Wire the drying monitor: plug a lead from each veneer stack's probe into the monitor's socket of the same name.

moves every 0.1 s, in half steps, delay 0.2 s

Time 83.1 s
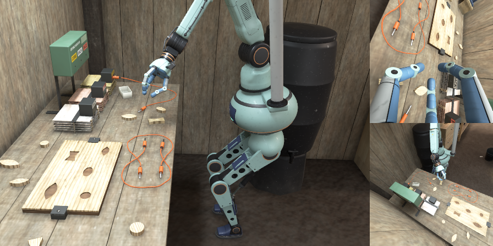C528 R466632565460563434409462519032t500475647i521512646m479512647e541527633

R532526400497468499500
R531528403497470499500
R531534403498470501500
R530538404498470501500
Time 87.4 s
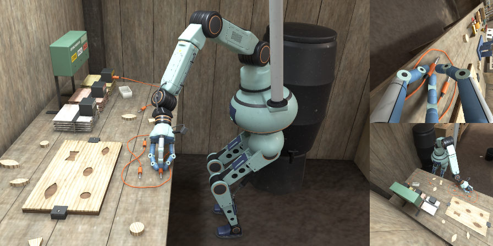C528 R483667493501562422414461468014t500487649i515509647m489509650e520568590

R503444510494514501500
R506426522492520502500
R509418539494524501500
R512418553497526499500
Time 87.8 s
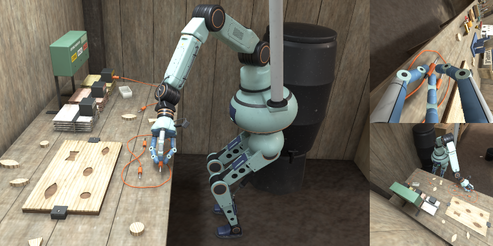C528 R483657495492559420411459478014t500486649i515509647m489508650e524558594

R512422565499526498500
R512426572499526498500
R509432576497526499500
R504434579497528499500
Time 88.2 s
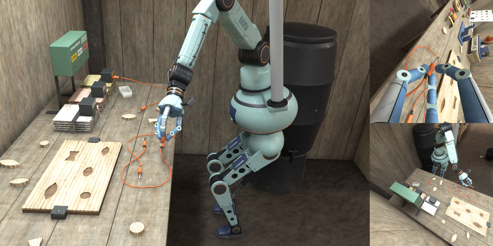C528 R486640509477558421409460497014t500486649i515509647m489508650e534540606

R500436579498528501500
R497438578498526501500
R492438581498528501500
R490440582497528502500
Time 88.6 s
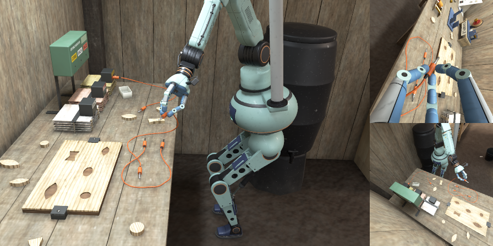C528 R486626526462556426410460516014t500486649i515509647m489508650e545528621

R488442583497528502500
R484442584497528502500
R484444579496528500500
R486452571496526500500
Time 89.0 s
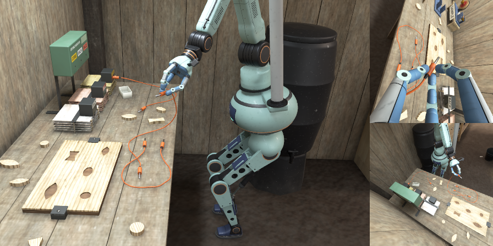C528 R483613544447553434416460536014t500486649i515509647m489508650e557521635

R488466551497518502500
R491478536498512501500
R494490517
hold
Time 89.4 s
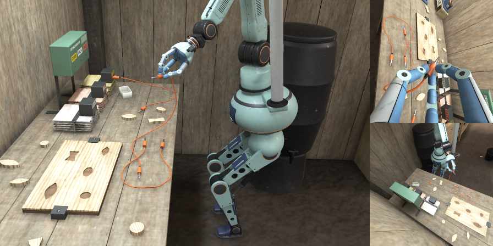C528 R481605556438551441422461548014t500486649i515509647m489508650e565518644

R500500500500502500500
R499500498
hold
hold
